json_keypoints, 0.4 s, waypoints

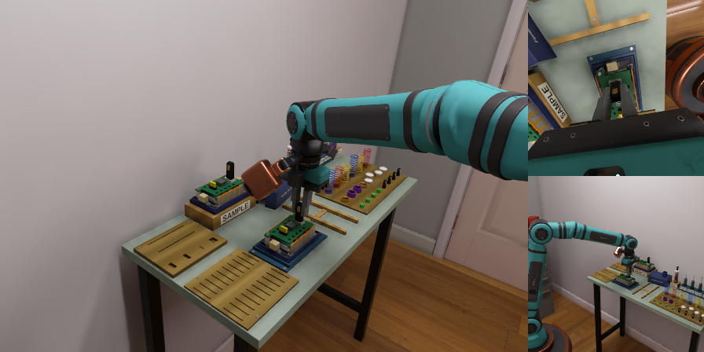R 697 -227 869, 0 -1 -100, -99 -15 0, 16. Camera 201 407 1348, 63 -64 -45, -69 -72 6
{"arm": {"points": [696.9, -225.1, 988.7, 715.3, -224.1, 868.7, 679.4, -229.6, 868.7]}}

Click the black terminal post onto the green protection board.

{"arm": {"points": [697.8, -225.1, 966.1, 711.7, -224.2, 846.0, 682.6, -228.6, 846.2]}}
